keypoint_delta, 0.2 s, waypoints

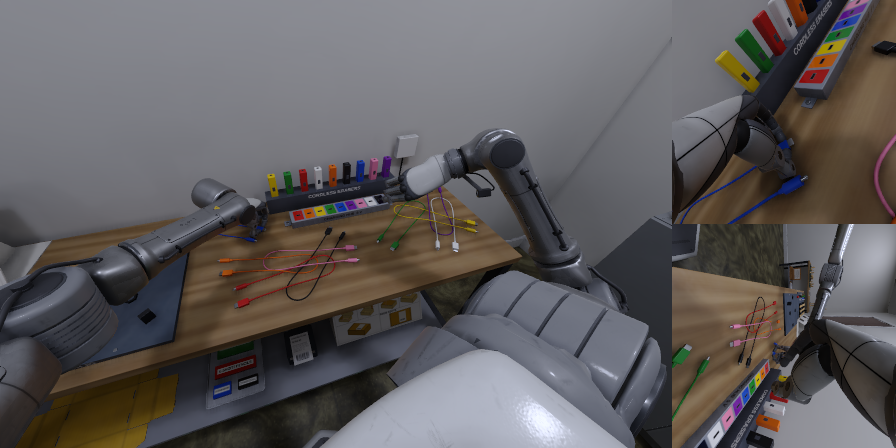R 144 369 513, -45 67 59, -80 0 -60, 15, tips 15 29 134, 16 72 135, 7 47 80, -11 44 72. L -246 551 575, 0 100 0, -27 0 -96, 3, tips 18 -37 122, 19 -66 123, 7 -47 78, -11 -44 70. Base. Head -40 42. Camera 554, 0 67 74, 100 0 0

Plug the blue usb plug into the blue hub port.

R500500500504500503496500498t500500500i500501500m500501500r500499500 L500502500500499503497500494t501485495i502514494m500500497r500500497
